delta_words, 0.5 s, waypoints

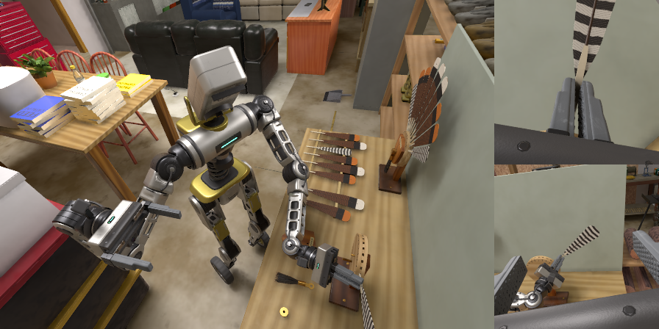R -217 427 234, 97 7 -24, -23 -11 -97, 110. L 230 725 232, 75 -23 -62, -23 79 -57, 6. Base. Camera 1015, -7 71 70, 99 10 0

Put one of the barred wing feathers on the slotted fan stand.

R right 0 L right 4 down 10 away 13 tipright 1 close 6 B500500500
